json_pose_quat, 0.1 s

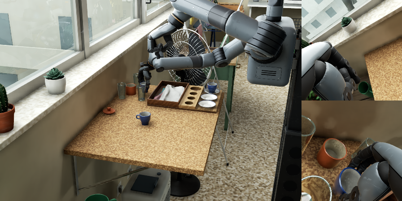R 700 -254 69, 0 0 -100, 72 -69 0, 47, tips 17 14 123, 26 77 125, 6 77 124, -13 40 58. L 459 313 409, 1 0 -100, -96 -27 0, 0, tips 23 -44 81, 23 -47 124, 6 -44 75, -13 -40 67. Base. Camera 91 1618 794, 27 -88 -39, -96 -29 0
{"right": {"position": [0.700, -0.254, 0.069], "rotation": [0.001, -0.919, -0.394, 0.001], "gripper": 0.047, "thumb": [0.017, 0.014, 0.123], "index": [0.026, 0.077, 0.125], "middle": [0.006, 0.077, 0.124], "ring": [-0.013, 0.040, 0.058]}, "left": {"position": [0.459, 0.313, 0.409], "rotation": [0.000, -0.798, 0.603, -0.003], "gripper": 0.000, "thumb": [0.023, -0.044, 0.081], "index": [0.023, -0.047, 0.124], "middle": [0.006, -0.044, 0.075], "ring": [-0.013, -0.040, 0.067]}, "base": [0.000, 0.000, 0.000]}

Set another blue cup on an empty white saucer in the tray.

{"right": {"position": [0.688, -0.255, 0.103], "rotation": [-0.003, -0.922, -0.386, 0.005], "gripper": 0.032, "thumb": [0.018, 0.028, 0.122], "index": [0.025, 0.070, 0.124], "middle": [0.006, 0.070, 0.123], "ring": [-0.013, 0.042, 0.057]}, "left": {"position": [0.459, 0.313, 0.410], "index": [0.024, -0.047, 0.124], "middle": [0.006, -0.044, 0.076], "ring": [-0.013, -0.040, 0.068]}}
